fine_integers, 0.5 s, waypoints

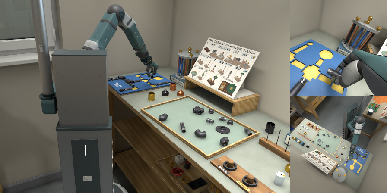R 506 -399 88, 29 13 -95, 38 -92 -1, 6, tips 15 32 124, 15 62 125, 6 44 63. Base. Camera -1307 -174 743, 91 -10 -41, -9 -100 3
50575,-39875,8768,-29755,-5850,-4792,596,1512,3211,12415,1534,6211,12488,633,4403,6295,0,0,0

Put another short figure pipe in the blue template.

52352,-39343,8825,-29638,-6231,-4770,0,1619,4420,12071,1748,5028,12159,625,4406,6287,-1,0,-4
